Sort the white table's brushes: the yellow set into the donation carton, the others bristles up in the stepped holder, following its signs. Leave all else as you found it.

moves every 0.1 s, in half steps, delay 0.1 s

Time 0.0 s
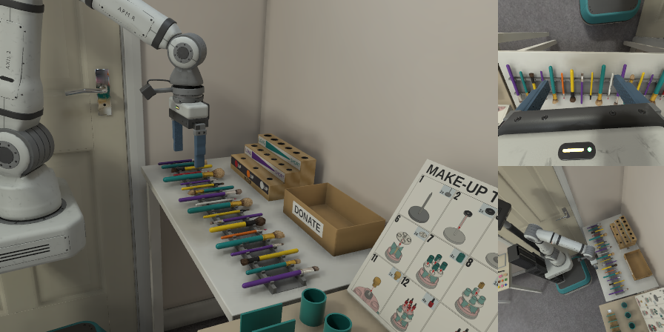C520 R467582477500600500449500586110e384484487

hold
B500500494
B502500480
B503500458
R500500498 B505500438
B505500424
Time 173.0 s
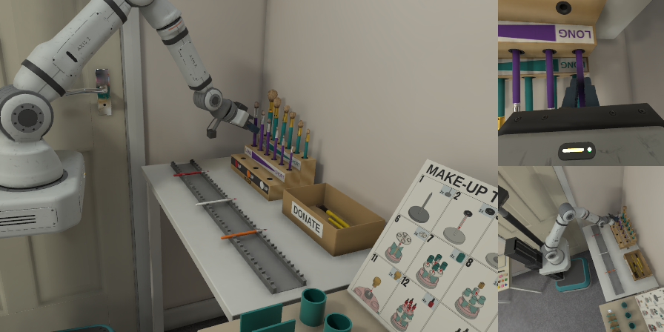C520 R510598597565555552437500578010e428492532

hold
hold
R500500500500500500516
hold
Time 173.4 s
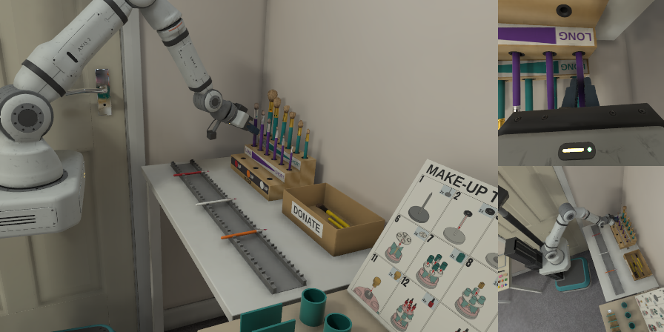C520 R510598597565555552437500578014e428492532

hold
hold
hold
hold
R484488488
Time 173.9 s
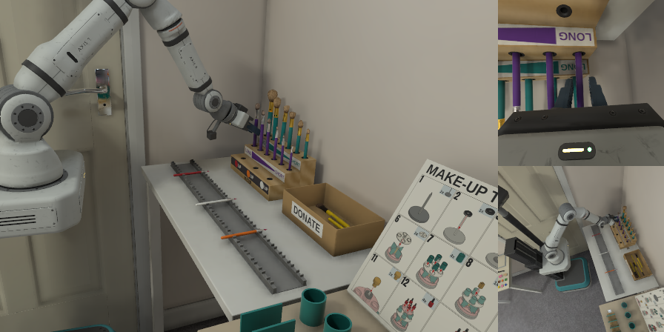C520 R510598597565555552437500578026e428492532

R470480476499500502500
R452482466493502512500
R445496462486504523500
R443506463482504531500
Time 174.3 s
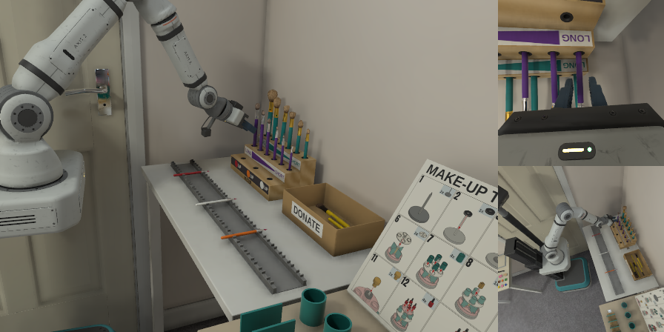C520 R503596592563560550438499579026e422485528

R445510464481504533500
R450512467479504534500
R452514473479504536500
R455516474479504536500
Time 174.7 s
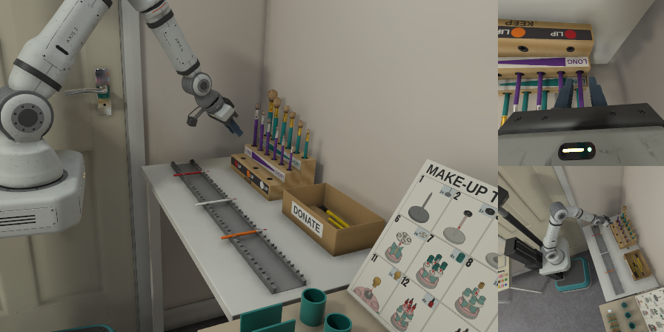C520 R492598585548579539441496581026e417480525

R455516474479506536500
R457516475479506534500
R458518477479506534500
R460520477479504536500
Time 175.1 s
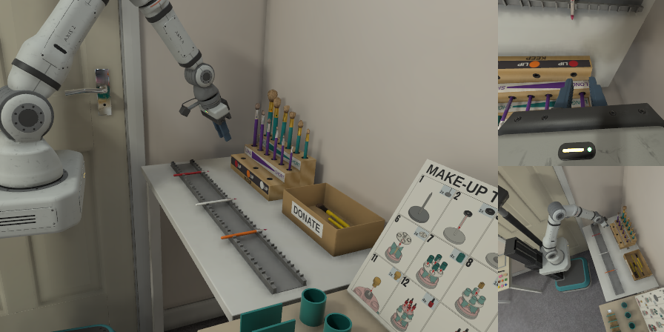C520 R482601580528593525446494584026e417480525

R462518478479504536500
R463516480479504534500
R463518480477506534500
R463520480477506534500
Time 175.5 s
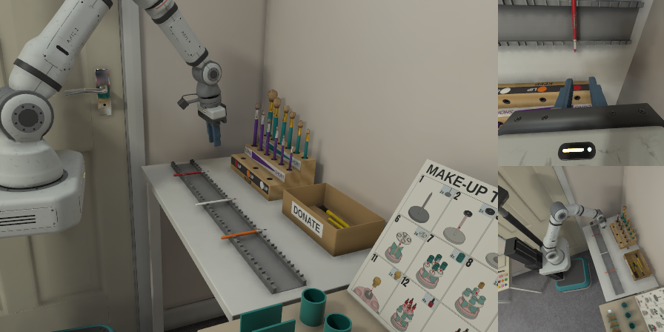C520 R474605576505599510450493586026e420483528

R464520479479504534500
R467520481479504534500
R468520483479504536500
R468522483477504534500
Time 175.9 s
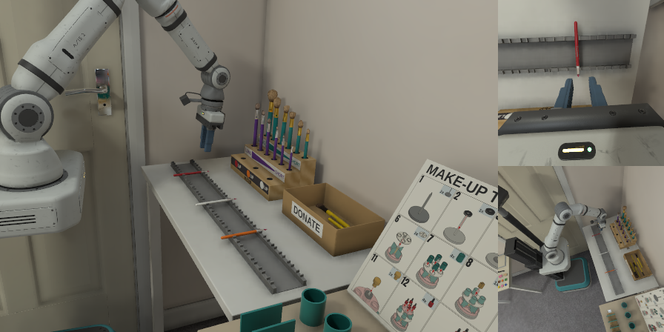C520 R467609572481598495454495589026e426490532

R469524482479504534500
R473524485480502531500
R478524488482502529500
R481524491486502521500
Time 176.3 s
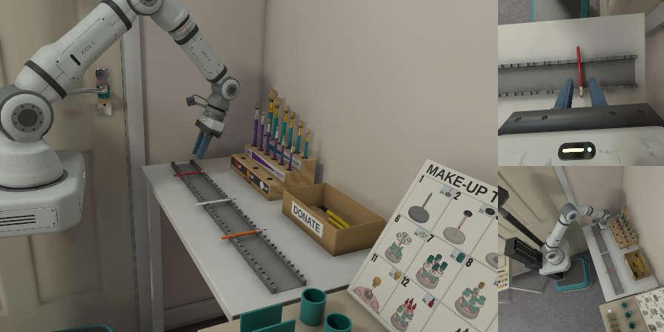C520 R461613569459589482457498590026e433499537

R488522493490502514500
R493514496494500508500
hold
hold
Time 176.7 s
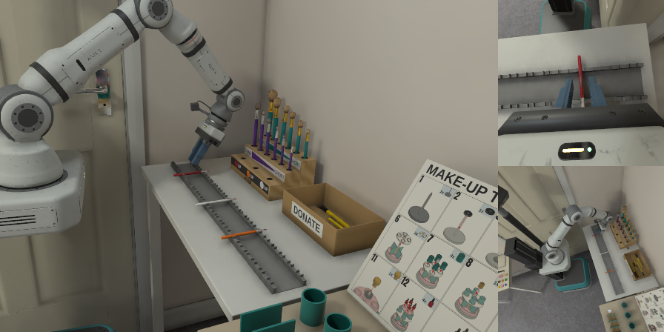C520 R459617568450584477458500591026e436504540

hold
R502522499
R504542499
R504550499
